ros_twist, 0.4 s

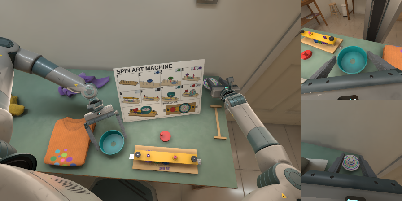R 890 -142 73, 72 47 -50, 55 -84 0, 59. L 316 152 46, -43 -63 -64, -83 56 0, 128. Base. Camera 217 -143 832, 43 27 -86, 52 -86 -2

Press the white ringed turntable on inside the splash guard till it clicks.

right_twist: {linear: {x: 0.000, y: 0.000, z: 0.000}, angular: {x: 0.00, y: 0.00, z: 0.00}}
right_gripper: {position: 0.059}
left_twist: {linear: {x: -0.001, y: -0.004, z: -0.011}, angular: {x: 0.00, y: 0.00, z: 0.00}}
left_gripper: {position: 0.128}
cmd_vel: {linear: {x: 0.000, y: 0.000}, angular: {z: 0.000}}
